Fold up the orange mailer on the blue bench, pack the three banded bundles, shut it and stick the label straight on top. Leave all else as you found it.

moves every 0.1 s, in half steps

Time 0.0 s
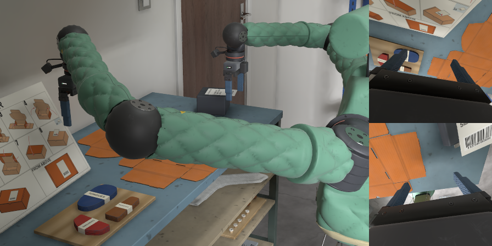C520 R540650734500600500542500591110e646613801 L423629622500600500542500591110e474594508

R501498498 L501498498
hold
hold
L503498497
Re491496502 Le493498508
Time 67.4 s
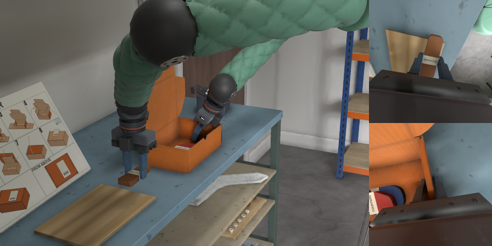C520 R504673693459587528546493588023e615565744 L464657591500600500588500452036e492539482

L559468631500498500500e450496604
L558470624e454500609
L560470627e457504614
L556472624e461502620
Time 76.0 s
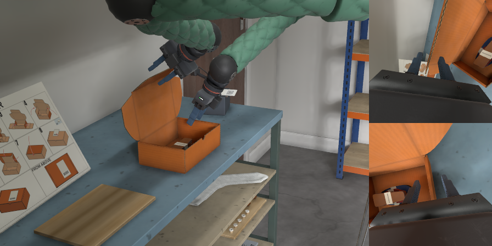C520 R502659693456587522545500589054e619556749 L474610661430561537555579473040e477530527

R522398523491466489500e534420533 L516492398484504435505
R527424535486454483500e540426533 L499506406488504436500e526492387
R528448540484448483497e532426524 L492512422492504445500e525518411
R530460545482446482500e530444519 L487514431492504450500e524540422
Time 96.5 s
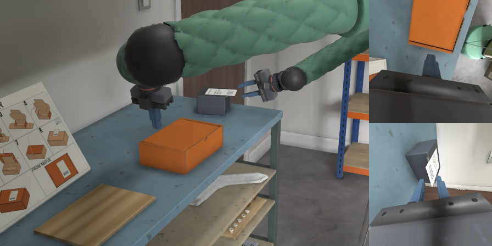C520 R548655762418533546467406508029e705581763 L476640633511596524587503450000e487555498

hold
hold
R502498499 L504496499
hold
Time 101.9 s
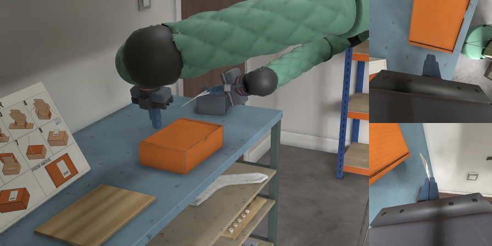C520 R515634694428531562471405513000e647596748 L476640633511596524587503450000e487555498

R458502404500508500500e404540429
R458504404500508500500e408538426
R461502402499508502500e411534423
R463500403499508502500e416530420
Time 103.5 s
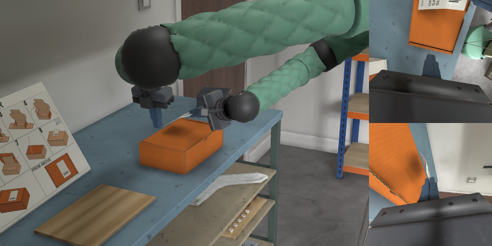C520 R501641661434531569472405516000e618610720 L477640635509597523587503450000e486555499

R511534497 L542494561488500507500e474510584
R509532497 L551494578484500510500e470506606
R512530495 L560498591482500511500
R514526496 L557508588482500511500
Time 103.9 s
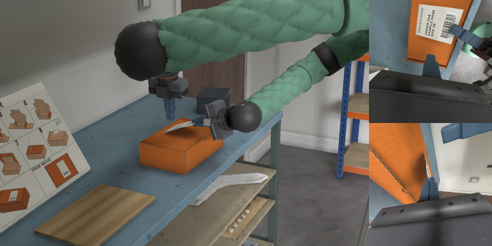C520 R503648660434531569473405516000e620614718 L487640651503599512587503450000e481556518

R513524491 L555524581483500509500
R511522493e498506491 L544534568485500508500
R508518494 L531532549489500507500
R505512497 L520524531494500505500
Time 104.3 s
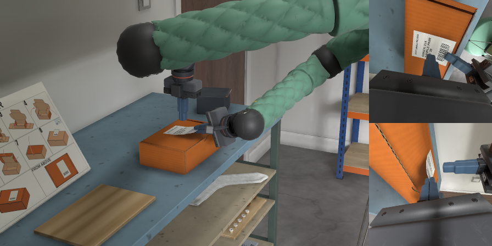C520 R505653659434531568473405516000e620615717 L494647664498600502586503450000e479561540

R504508499 L509532513
R502500499 L505544504
L502544499e505522518
R502496501 L502532501
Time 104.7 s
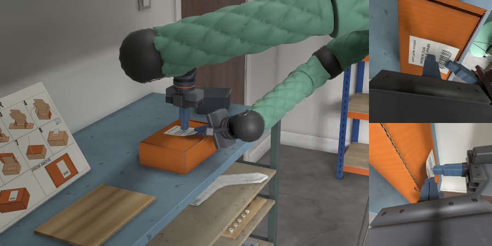C520 R505654659434531569473405516000e621616717 L495655665498600502586503450000e480565544

L501522502
R501498502500500500512 L502516501
R502494501
R502492501501500502500 L502510499
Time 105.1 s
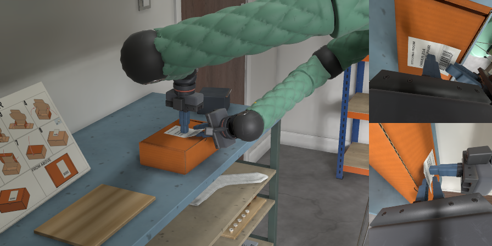C520 R504654659434531568472405516012e621616717 L495658665498600502586503450000e480566544

hold
R505496497
R514492490
R523486478500500500506 L502504501
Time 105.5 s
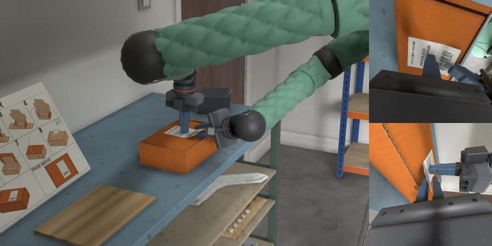C520 R506653658434531568473405516018e621616717 L495658665498600502586503450000e480566544

R535480467 L502496501
R542476458500500500507e496506493 L502488499500500500540
R547472456e494504492 L502482499500500500540
R545470455e495504490 L504480499500500500540
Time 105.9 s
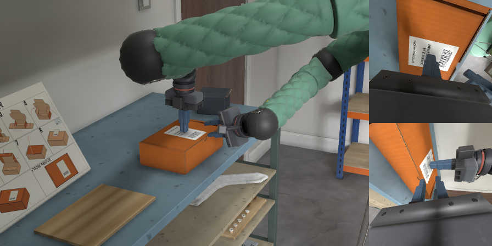C520 R514649649434531568472405516025e621618716 L495656665498600501586502450010e480565544

R532480472 L504490499499500502540
L504502501499500502524
L504514501500500500500
R501498502 L502518501
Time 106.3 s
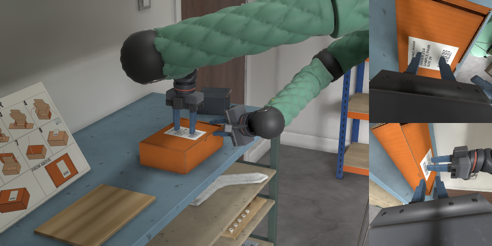C520 R517647647434531569472405516025e621618715 L495658665498600501586503450045e480566544

L502502501
L502486499500500500540
L502480499500500500540
L504482499500500500524
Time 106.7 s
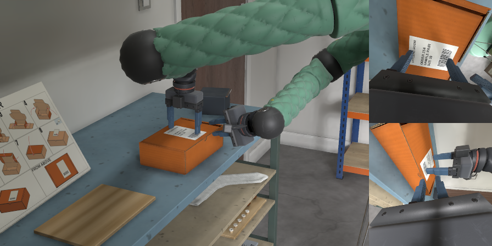C520 R517647647434531569472405516025e620618715 L495656665498600501586503450090e480565544

L504494501
L504504501
L502514501
L502520499
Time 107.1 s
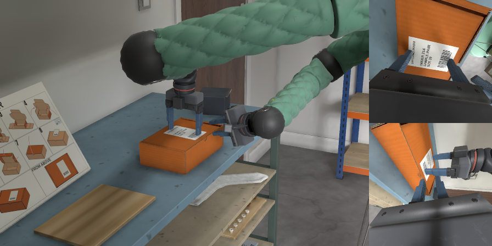C520 R517647647434531569472405516025e621618715 L495658665498600501586503450090e480566544

L502514499
hold
hold
hold
R503492503500500500503 L504490499e498494508
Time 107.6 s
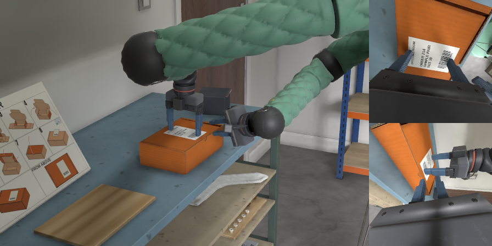C520 R517647647434531569473405516025e621618715 L495658665497600502586503450089e480567544

R506486508500500500514 L501470496500500500503
R512478516 L495440484502500499500
R518468522499500502513 L485422466507500496504
R523460528 L474422442512500493500
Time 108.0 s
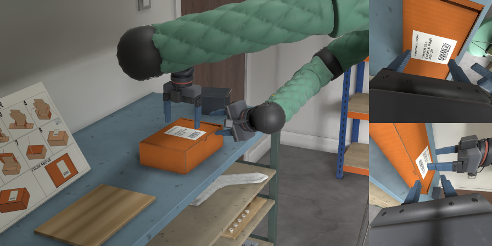C520 R518644650434531568473405516052e622617718 L493648662499600504586503450095e479561538

R526456533502500501514 L463432424515500492503
R525456535e517472539 L459440416516500490500e512470391
R522456536500500500510 L457442420516500490500e516470398
R519460535 L459446427515502492500e520476408
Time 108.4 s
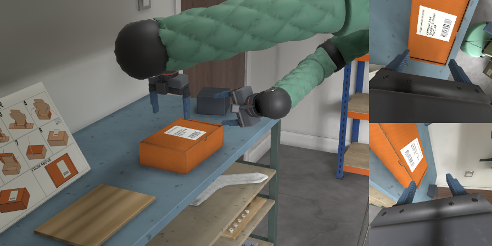C520 R522636656434530569473405516075e626612726 L486637647504599514587503450098e481554514

R519466533500500500504 L463452435512502493500e521482417
R514474521 L477462453510500495500e516488446
R510484514 L488476469506500495503e509492469
R506492506 L496488486
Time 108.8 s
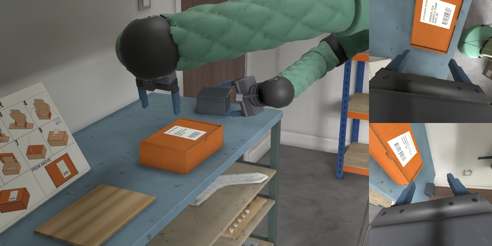C520 R525630662434531568472405516080e629609730 L478628635509597522586503450099e485550499

hold
hold
hold
hold
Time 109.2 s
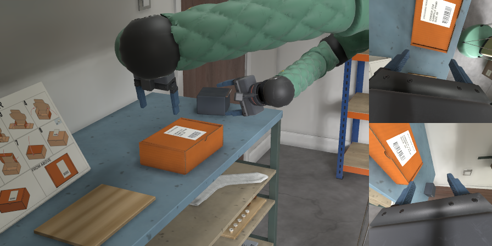C520 R525630662434531568472405516080e629609731 L478628634510597522586503450101e486550499

hold
hold
hold
R504496499
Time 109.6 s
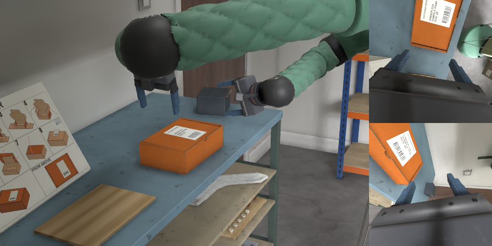C520 R525630662434531568472405516080e629609731 L478628634510597522586503450101e486550499

hold
hold
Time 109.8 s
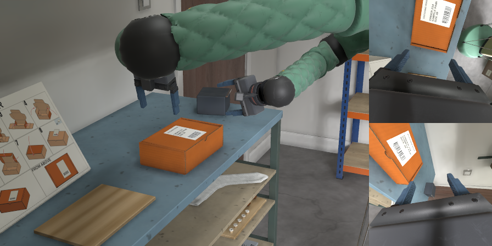C520 R526630662434531568472405516080e629609731 L478628634510597522586503450101e486550499

hold
hold
hold
hold
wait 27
done
